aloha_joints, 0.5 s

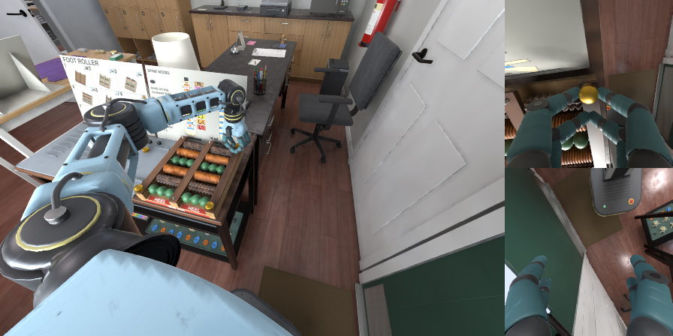R joints 122 84 -91 132 114 -110 -29, 317 -300 263, 0 0 -100, 16 99 0, 112, tips 19 -66 131, 19 66 131, -19 66 131, -19 -66 131. L joints 79 61 -83 81 -94 86 -60, 523 383 70, -1 -1 -100, 17 -99 1, 19, tips 19 17 130, 19 -18 131, -19 -5 126, -19 6 126. Torso joints 613. Base. Head 33 49. Camera 120 44 550, 55 36 -75, 55 -84 0
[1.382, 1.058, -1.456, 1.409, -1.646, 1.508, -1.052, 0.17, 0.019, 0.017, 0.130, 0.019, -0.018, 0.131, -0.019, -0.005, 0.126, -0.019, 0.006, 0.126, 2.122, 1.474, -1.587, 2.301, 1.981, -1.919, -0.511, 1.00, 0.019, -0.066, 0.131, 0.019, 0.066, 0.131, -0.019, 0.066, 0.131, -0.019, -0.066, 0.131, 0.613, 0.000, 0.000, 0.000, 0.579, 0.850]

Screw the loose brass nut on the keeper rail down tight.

[1.382, 1.071, -1.455, 1.431, -1.651, 1.505, -1.079, 0.03, 0.018, -0.003, 0.121, 0.020, 0.013, 0.114, -0.019, 0.012, 0.116, -0.019, -0.011, 0.116, 2.123, 1.477, -1.586, 2.304, 1.982, -1.919, -0.512, 1.00, 0.019, -0.066, 0.131, 0.019, 0.066, 0.131, -0.019, 0.066, 0.131, -0.019, -0.066, 0.131, 0.613, 0.000, 0.000, 0.000, 0.579, 0.850]
